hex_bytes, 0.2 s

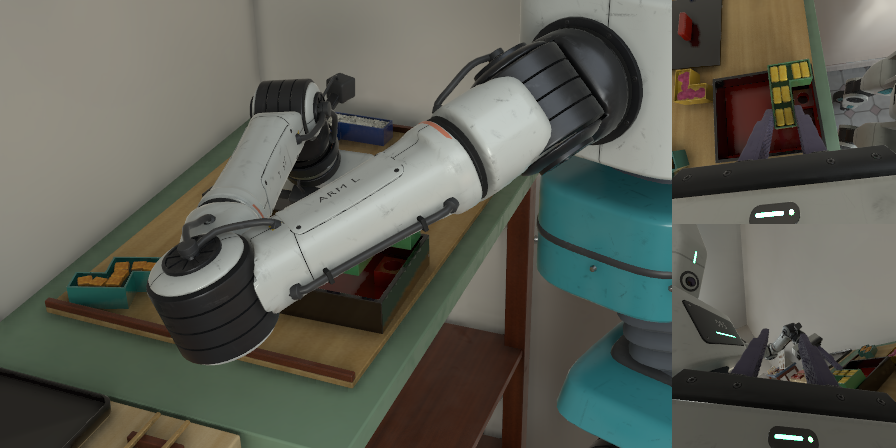R 236 491 1269, -77 -39 -50, -62 63 46, 51. L -20 662 1144, 20 86 46, 92 0 -40, 35. Base. Camera 748, -3 49 87, 100 5 0

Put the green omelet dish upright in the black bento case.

8008008008008008009AF7B2802889800800800FFF800800800
